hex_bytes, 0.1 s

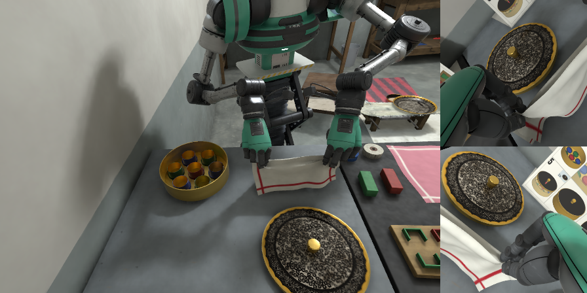R 70 467 462, -1 100 0, 4 0 -100, 0, tips 15 36 126, 24 46 124, 7 48 126, -10 43 56, -22 42 51. L 257 466 445, -1 100 1, 38 0 92, 0, tips 14 -36 126, 24 -48 125, 6 -48 126, -10 -43 56, -22 -42 51. Base. Camera 586, -8 64 76, 99 12 0

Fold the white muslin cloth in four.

7E8882772800800800FFF8008008008008008008008008008008008008008008007E7778775800800800FFF800800800800800800800800800800800800800800800800800800
